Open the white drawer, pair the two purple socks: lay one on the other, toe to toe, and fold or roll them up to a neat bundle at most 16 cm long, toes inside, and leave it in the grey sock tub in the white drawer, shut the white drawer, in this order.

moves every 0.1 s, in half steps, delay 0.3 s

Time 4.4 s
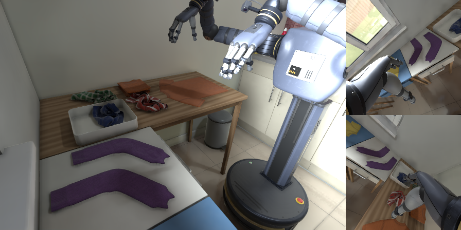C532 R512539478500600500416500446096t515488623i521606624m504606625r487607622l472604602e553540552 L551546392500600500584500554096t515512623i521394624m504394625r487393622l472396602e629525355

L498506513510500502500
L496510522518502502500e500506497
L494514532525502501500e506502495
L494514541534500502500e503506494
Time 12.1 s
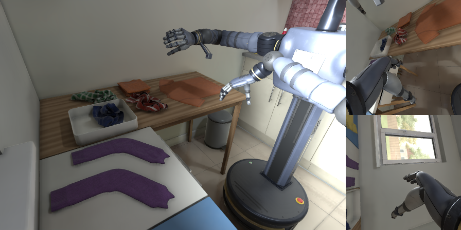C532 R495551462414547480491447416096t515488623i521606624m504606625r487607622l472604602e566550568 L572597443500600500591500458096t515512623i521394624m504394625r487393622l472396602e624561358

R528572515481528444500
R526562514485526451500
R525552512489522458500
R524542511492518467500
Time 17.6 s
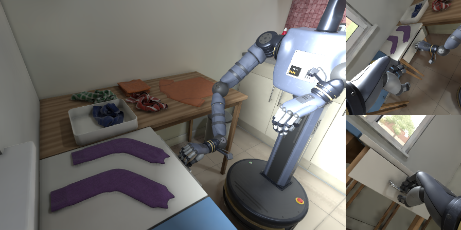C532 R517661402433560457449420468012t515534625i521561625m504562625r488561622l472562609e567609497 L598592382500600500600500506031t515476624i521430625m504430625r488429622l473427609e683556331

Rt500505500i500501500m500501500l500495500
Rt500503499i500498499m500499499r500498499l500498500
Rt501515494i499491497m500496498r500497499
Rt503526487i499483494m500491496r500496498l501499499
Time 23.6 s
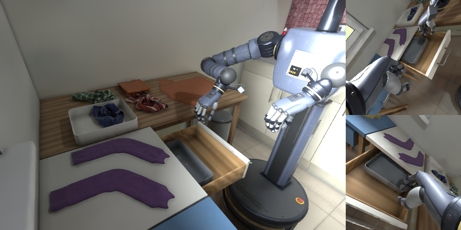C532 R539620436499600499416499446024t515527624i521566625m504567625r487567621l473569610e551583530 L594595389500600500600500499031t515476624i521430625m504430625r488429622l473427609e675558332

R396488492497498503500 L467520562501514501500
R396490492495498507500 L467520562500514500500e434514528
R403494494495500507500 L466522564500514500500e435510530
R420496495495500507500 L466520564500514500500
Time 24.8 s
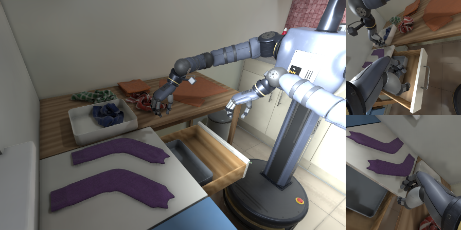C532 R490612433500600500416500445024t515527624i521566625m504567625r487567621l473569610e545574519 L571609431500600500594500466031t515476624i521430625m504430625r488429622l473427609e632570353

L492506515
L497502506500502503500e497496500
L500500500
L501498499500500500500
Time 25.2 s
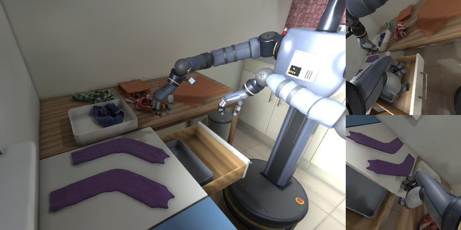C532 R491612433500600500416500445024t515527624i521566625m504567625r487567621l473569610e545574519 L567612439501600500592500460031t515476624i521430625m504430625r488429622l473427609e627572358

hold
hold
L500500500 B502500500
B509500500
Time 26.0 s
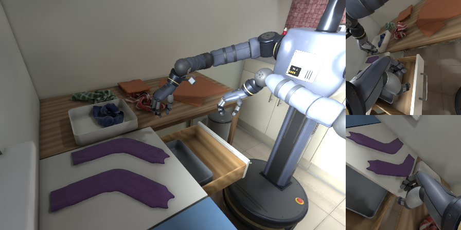C532 R490611432500600500417500445024t515527624i521566625m504567625r487567621l473569610e544574518 L566612438500600500592500460031t515476624i521430625m504430625r488429622l473427609e626571357

R500502500 B555499494
B561499496
B566499497
R497502497 B568499497
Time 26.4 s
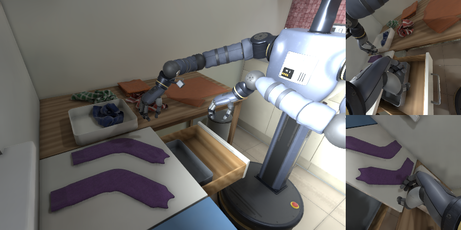C532 R476612423500600499416499445024t515527624i521566625m504567625r487567621l473569610e530574509 L552612429500600500592500460031t515476624i521430625m504430625r488429622l473427609e612571348

B569499498
B568499498
B566499498
B562499499
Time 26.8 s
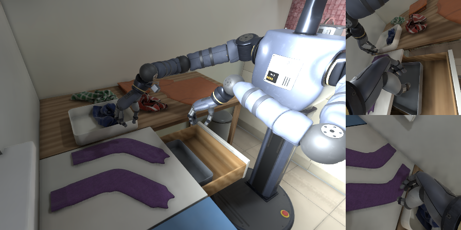C532 R452612410500600500416500446024t515527624i521566625m504567625r487567621l473569610e507574496 L528612415500600500591500459031t515476624i521430625m504430625r488429622l473427609e588571333

B556500500
B549500501
B541500500
B532500499
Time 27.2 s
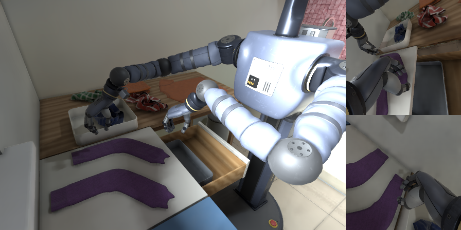C532 R428612396500600500415500447024t515527624i521566625m504567625r487567621l473569610e484574482 L504612401500600500591500458031t515476624i521430625m504430625r488429622l473427609e563571319

B521500499
B511500500
hold
hold
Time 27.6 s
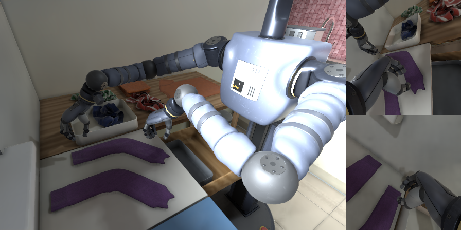C532 R412612386500600500415500447024t515527624i521566625m504567625r487567621l473569610e468574472 L488612392500600500591500458031t515476624i521430625m504430625r488429622l473427609e547571309

hold
hold
hold
hold
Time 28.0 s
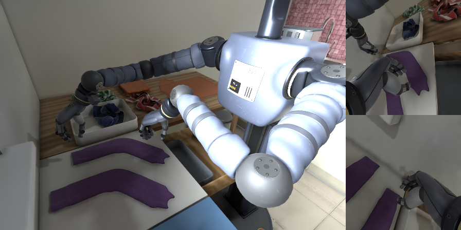C532 R410612385500600499415500447024t515527624i521566625m504567625r487567621l473569610e466574471 L486612391500600500591500458031t515476624i521430625m504430625r488429622l473427609e545571308

hold
Rt500498500i500502500m500502500r500502500l500502500
R500506500t500496500i500504500m500504500r500504500l500504500 L500506500
R499516501 L500516500
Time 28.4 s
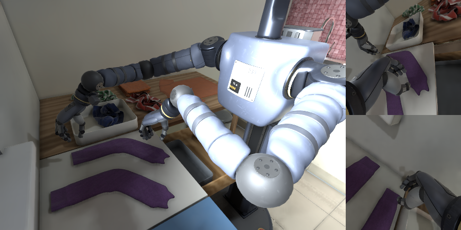C532 R410612385500600500415500447024t515527624i521566625m504567625r487567621l473569610e466574471 L486612390500600500591500458031t515476624i521430625m504430625r488429622l473427609e545571308

R498530504 L500530503
R497542506500502500500 L500542503
R497554506 L500554503
R498562507 L500560503
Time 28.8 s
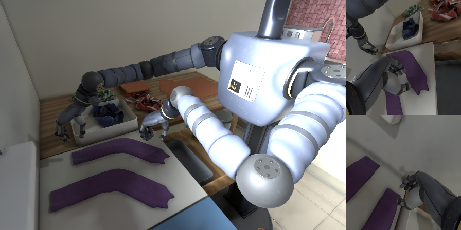C532 R410614385500600499415500447030t515524624i521569625m504570625r487570621l473572610e466575471 L486614390500600500591500458031t515476624i521430625m504430625r488429622l473427609e545572308

R498560507500502500500 L500560503
R497556506 L500556503
R498546504 L501546501
R500536503 L500536500
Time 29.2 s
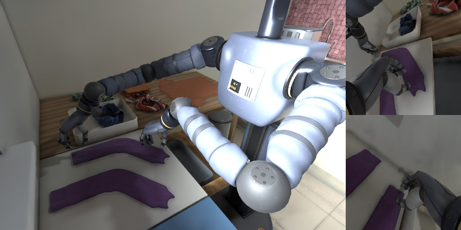C532 R409626387500600500415500448032t515523624i521570625m504571625r487571621l473573610e469581471 L486626391500600500591500458031t515476624i521430625m504430625r488429622l473427609e547580310

R500524500 L500526500e501506501
R500516500 L500518500e500502500
R500510500 L500510500
R500508500 L501508499
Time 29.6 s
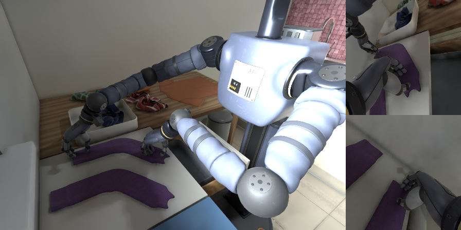C532 R409635388500600500414500448032t515523624i521570625m504571625r487571621l473573610e470583471 L486635391500600500591500458031t515476624i521430625m504430625r488429622l473427609e549584311

R500510500i499500501
Rm499500501 Lt500501501m500499501
hold
hold
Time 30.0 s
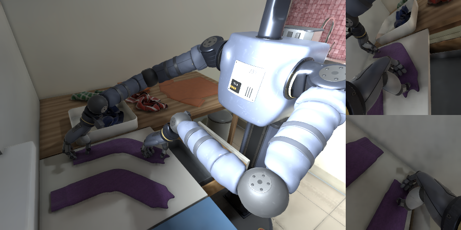C532 R409636387500600499414499448032t515523624i521570625m504570625r487571621l473573610e470584470 L486637392499600500591501458031t515476624i521430625m504430625r488429622l473427609e549584311

Rt501504500i500496500m500496500r500496500l500497500 Lt500497500i500504500m500503500r500504500l500504500
R501510501t501505500i500494500m500495500l500496500 L499508499t500495500m500505500r500505500l500505500
Rm500495500r500496500 Li500505500r500505500l500505500
Rt500504500i500494500m500495500r500496500l500495500 Lt500495500i500505500m500505500r500505500l500505500
Rt500504500i500494500m500495500r500496500l500494500 L500508500t500495500i500505500m500505500r500505500l500505500
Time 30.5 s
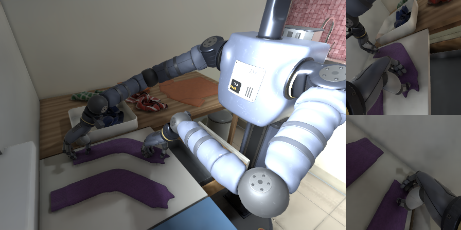C532 R409636387499600499415499448027t515525624i521567626m504567625r487568621l472570610e470584470 L486637392499600500591501458028t515475625i521432625m504432625r488432622l472430609e549584311

Rt500504500i500494500m500495500r500496500 Lt500495500i500505500m500505500r500505500l500505500
Rt500505500i500493500m500495500r500496500l500494499 Lt500495500i500505500m500505500r500505500l500505500
Rt500505500i500493500m500495500r500496500l500494500 Lt500494500i500505500m500505500r500505500l500505500
Rt500505500i500493500m500495500r500496500l500494500 Lt500494500i500506500m500505500r500505500l500505500
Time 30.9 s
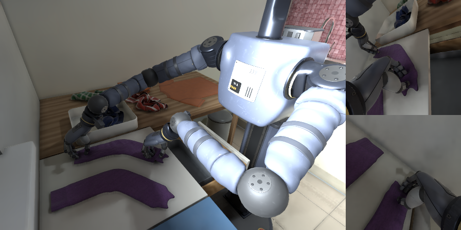C532 R409636387499600499414499448018t515528624i521560626m504561625r487564621l472564610e470584470 L486636392499600500591501458017t515470625i521437625m504438625r488438622l472436609e548584311

Rt500506500i500493499m500495500r500496500l500495500 Lt500494500i500506500m500505500r500505500l500505500
Rt500506500i500492499m500495500r500496500l500494500 Lt500494500i500506500m500505500r500505500l500505500
Rt500507499i500493498m500495500r500496500l500494500 Lt500493499i500507499m500505500r500506500l500505500
Rt500508499m500495500r500495500l500494500 Lt500493499i500507499m500505500r500506500l500505500
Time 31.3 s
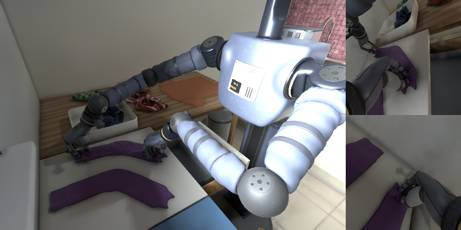C532 R409636387499600499414499448009t515531625i521554626m504556625r487560621l472558610e470584470 L486636392499600500591501458008t515465625i521441626m504443625r488443622l472441609e548584311

Rt500503499m500495500r500495500l501495500 Lt501492499m500506500r500506500l501505500
Rt501510497i500497499m501499499r500492500 Lt501497499i500502499m500506499l501504500
Rt502524491i499489495m501496497 Lt501490497i500507498m500503499
Rt504536484i498483492m501493496 Lt503476490i499514495m501506496
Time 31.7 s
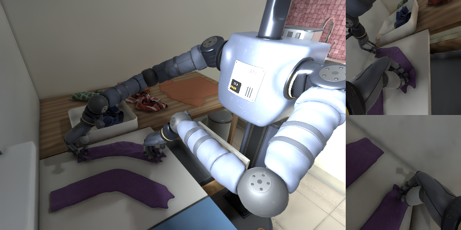C532 R409636387500600499414499448000t515534625i521548625m504549625r487554621l472550610e470584470 L486636392499600500591501458000t514461626i521446626m504448626r487451622l472448609e548584311

Rt505538481i497481490m501492495 Lt505464482i498520491m501509494l500501500
Rt505536482 Lt505461480i498521490m501510494
R500510503
Rm499491496 L499510499
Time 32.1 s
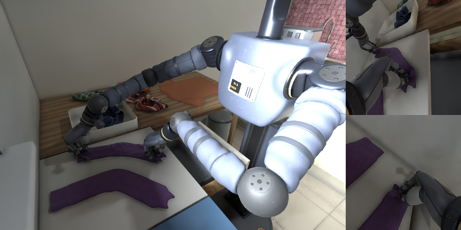C532 R409636387500600499414499448000t514537624i522548625m504549625r487548621l473549610e470584470 L486636392499600500591501458000t515460625i521447626m504450626r487453622l473451609e548584311

R503508503 L496510498i498522490
R504510504 L494508500
R504510504 L493508501
R505508506 L493510501
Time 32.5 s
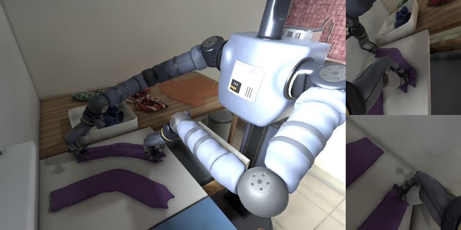C532 R409636387500600499415499448000t515539624i522549625m504549625r487547621l473549610e470584471 L486636392499600501591501458000t515459625i521446626m505450625r488453622l473451609e548584311

R505508506 L493510501
R505508506 L493508501
R505508506 L493508501
R504506507 L494506503
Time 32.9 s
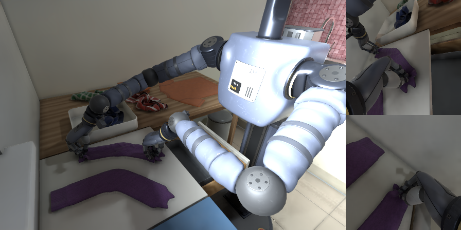C532 R411636388499600499415499448000t514539624i522549625m503549625r487547621l473549610e470585472 L484636392499600501591501458000t515459625i521447626m505450625r488453622l473451609e548584312

R503500506 L496500501
R503490503e496488504 L496490501
R503476497 L497476497
R503464494 L499464493
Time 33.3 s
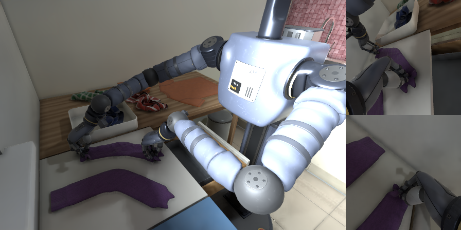C532 R412636389500600499415499448000t514539624i522549625m503549625r487547621l473549610e471585473 L484636393500600500591500458000t515459625i522447626m505450625r488453622l473451609e547584313

R503456489 L502458487t505471483
R504452483 L502454485
R502458482 L502456482
R501464483 L502466482
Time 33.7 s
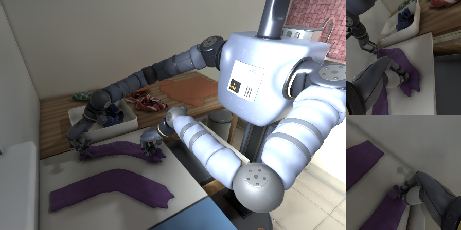C532 R412630388500600499414500448000t514539624i522549625m503549625r487547621l473549610e469581473 L483630391500600500591500458000t514452623i522448626m505451624r488453622l473451609e546580311

R501474486 L499474487t503486494i498512495m499503498r500496500l500496500
R502484490 L500484492
R502494496 Lt503486494
Lt503488495i499512496m501503499r500499500
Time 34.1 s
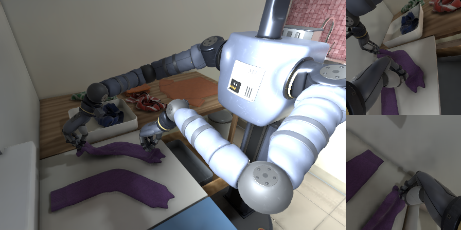C532 R412622385500600500414500448000t514539624i522549625m503549625r487547621l473549610e468580471 L483622388500600500591500458000t514452623i522448626m505451624r488453622l473451609e547577308

R500500500 Lt502493496i500509497m500501500
Lt501498498i500506498m500500501
Lt500503500i500502499m499498501
Lt500502500
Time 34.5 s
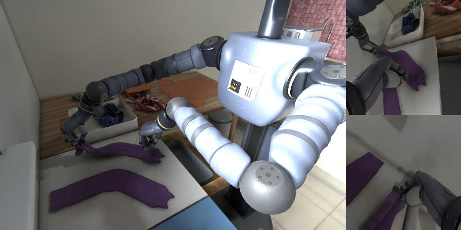C532 R413621384500600500414500448000t514539624i522549625m503549625r487547621l473549610e468579470 L483621387500600500591500458000t514452623i521446627m504451625r488449622l473447609e547575307

hold
hold
Lt501497499
Lm500501500
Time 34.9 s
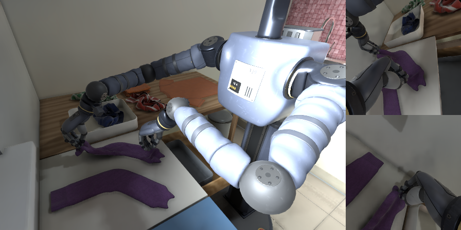C532 R412621384500600499414500448000t514539624i522549625m503549625r487547621l473549610e468579470 L483621387500600500591500458000t513458624i522451625m503449626r488449622l472447609e547575307

Lm501501499
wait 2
Lt501497498m500501499
hold
Li501497501
Lt501501500i501494502m500498501r500497500l499496500
L500502500t501511501i501486502m500492500r500492500l499489501
L500506503500498500500t500520501i501479501m499483501r500481501l500486500
L500508503501496501500t500519501i500482500m500486500r500485500l500488500
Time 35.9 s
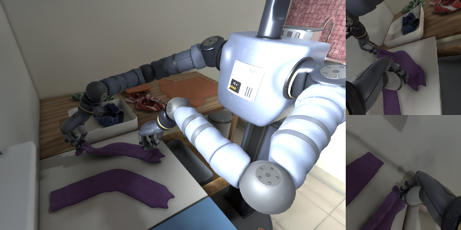C532 R412621384500600500414500448000t514539624i522549625m503549625r487547621l473549610e468579470 L483621387500600500591500458000t513458623i522450625m503450625r488449622l472447609e547575307

L500510506500496503500i499493498m501487500r500492499l501489499
L500514506500496503500t501504500i499495498r500495499
L500518508501494501500
L498518507503492503500l500498500
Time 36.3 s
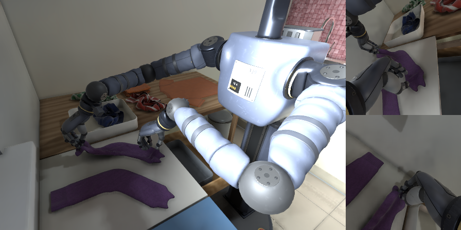C532 R412621384500600500414500448000t514539624i522549625m503549625r487547621l473549610e468579470 L483622388499600501592501460029t513476624i523431627m503434625r487432622l472433610e547577308

L498518507501492504500
L501518507500494503500e498510507
L500518506500494503500t501499501i499501500
L497520506
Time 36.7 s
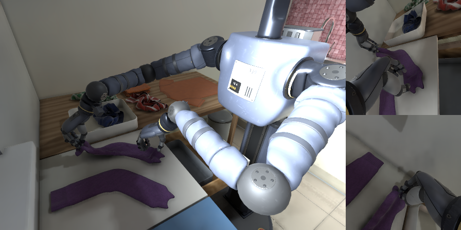C532 R412621384500600500414500448000t514539624i522549625m503549625r487547621l473549610e468579470 L483626389497600501593503464034t514478624i522429626m504429625r487429622l472427609e548581310

L500524506501496501500
L501524504
L501524501
L500524500
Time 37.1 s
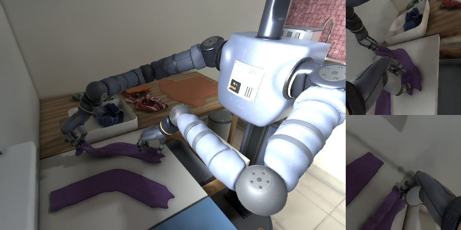C532 R413621384500600500414500448000t514539624i522549625m503549625r487547621l473549610e468579470 L482630391496600501594505467034t515478625i521429626m504429625r487429622l472427609e547582311

L500520500
L500516500
L500510500
L501510499
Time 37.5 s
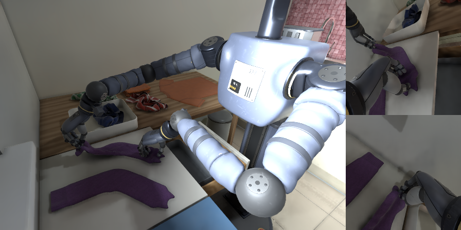C532 R412621384500600499414500448000t514539624i522549625m503549625r487547621l473549610e468579470 L483635391495600502595505469033t515477625i521429626m504429625r487429622l472427609e549586312

L501510499500498500500
Lt501499500
hold
hold
